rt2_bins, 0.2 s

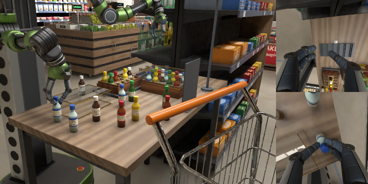R 379 -302 929, -7 -16 -98, -43 -88 17, 10, tips 0 -13 145, 12 13 146, -12 14 147. L 482 617 1101, -15 5 -99, 93 -34 -16, 32, tips 0 26 145, 12 -24 147, -12 -24 147. Base. Camera 1004 -1033 1283, -35 88 -32, 93 37 3

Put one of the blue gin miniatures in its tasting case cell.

0 128 128 136 128 128 128 240 128 127 128 128 130 128 128 129 128 128 128 128 128 128 128 189 128 128 128 128 128 128 128 128 128 128 128 128
